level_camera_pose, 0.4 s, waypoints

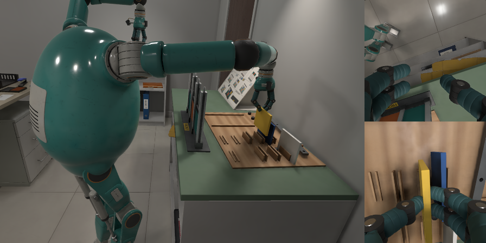R 382 323 940, 11 99 3, 99 -11 13, 2, tips 0 -8 144, 12 11 146, -12 11 146. L -229 123 1303, -1 100 1, 33 0 94, 35, tips 0 27 145, 12 -26 147, -12 -26 147. Base. Camera 482, 3 40 92, 100 -6 0
R595581485511599503599489513002t500500500i500500500m500500500 L443531576499600501533500594035t500500500i500500500m500500500 B500500500

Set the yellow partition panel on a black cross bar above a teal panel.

R588558485511599502598489514000t500529481i500474486m500475487 L443531576498600502533499594036i500499500
